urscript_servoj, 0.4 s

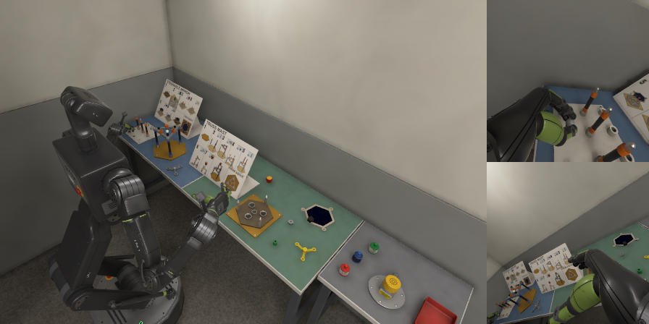R joints -14 39 73 122 -66 91 -132, 276 -380 377, 23 92 -31, 97 -25 0, 96, tips 15 -12 123, 21 106 124, 4 106 125, -13 107 122, -28 104 102. L joints 8 26 37 81 -4 -46 86, 459 681 73, 76 13 -63, 17 -99 0, 10, tips 15 -33 124, 24 -54 125, 7 -60 126, -10 -40 62, -22 -40 56. Torso joints 440. Base. Camera -196 -995 1141, 57 54 -63, 71 -70 4
servoj([-0.2499, 0.6811, 1.2669, 2.1308, -1.1594, 1.5840, -2.3100]) # right
rq_move(0) # right
set_thumb([0.015, -0.012, 0.123]) # right
set_index([0.021, 0.106, 0.124]) # right
set_middle([0.004, 0.106, 0.125]) # right
set_ring([-0.013, 0.107, 0.122]) # right
set_little([-0.028, 0.104, 0.102]) # right
servoj([0.1373, 0.4474, 0.6434, 1.4100, -0.0631, -0.7969, 1.4935]) # left
rq_move(229) # left
set_thumb([0.015, -0.033, 0.124]) # left
set_index([0.024, -0.054, 0.125]) # left
set_middle([0.007, -0.060, 0.126]) # left
set_ring([-0.010, -0.040, 0.062]) # left
set_little([-0.022, -0.040, 0.056]) # left
set_torso([0.440])
set_base([0.000, 0.000, 0.0000])

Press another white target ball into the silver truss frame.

servoj([-0.2497, 0.6825, 1.2676, 2.1306, -1.1588, 1.5840, -2.3089]) # right
servoj([0.1586, 0.3930, 0.5922, 1.6449, -0.1186, -1.0038, 1.5029]) # left
rq_move(255) # left
set_thumb([0.016, -0.038, 0.123]) # left
set_index([0.024, -0.053, 0.125]) # left
set_middle([0.007, -0.057, 0.125]) # left
set_ring([-0.010, -0.041, 0.061]) # left
set_little([-0.021, -0.040, 0.056]) # left
set_base([0.000, 0.000, -0.0001])
